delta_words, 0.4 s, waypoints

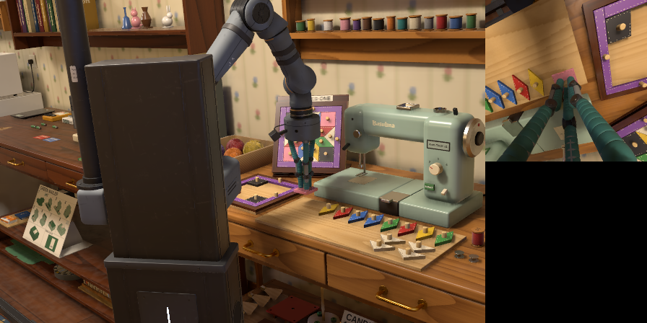R 136 543 1603, 0 100 0, -92 0 40, 10. Base. Camera 1376, -2 28 96, 100 8 0

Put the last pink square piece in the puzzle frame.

R left 37 away 93 tipaway 0 close 10 B500500500
